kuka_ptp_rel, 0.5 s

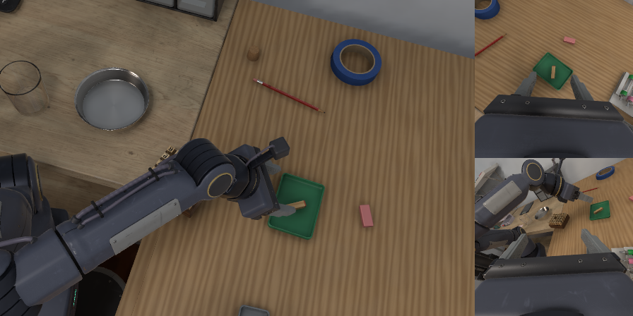R joints -2 30 6 74 47 90 104, 472 -28 228, -27 91 -33, 90 12 -42, 110. L joints 112 -66 72 102 64 50 153, 544 242 128, 60 24 -76, 37 -93 0, 70. Torso joints 396. Camera 425 -118 983, 4 43 -90, 99 9 9

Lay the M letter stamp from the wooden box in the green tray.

END
